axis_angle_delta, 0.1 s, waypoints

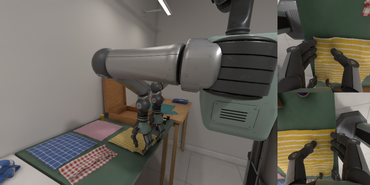R 389 -231 27, -1 0 -100, -100 8 1, 38, tips 0 -29 145, 23 27 147, 0 27 147, -23 27 147. L 400 -58 30, -1 0 -100, 100 -7 -1, 38, tips 0 29 145, 23 -27 147, 0 -27 146, -23 -26 147. Base. Camera 114 557 437, 45 -88 -16, -88 -47 5

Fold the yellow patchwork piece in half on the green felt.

right position: 0.0 0.0 -0.2; rotation: -0.13 0.29 0.95 0.9; gripper: 3.9; thumb: 0.0 0.0 0.0; index: 0.0 0.0 0.0; middle: 0.0 0.0 0.0; ring: 0.0 0.0 0.0
left position: 0.0 0.0 -0.4; rotation: -0.18 -0.17 0.97 0.5; gripper: 3.8; thumb: 0.0 0.0 0.0; index: 0.0 0.1 0.0; middle: 0.0 0.1 0.0; ring: 0.0 0.0 0.0
base: 0.0 0.1 0.0
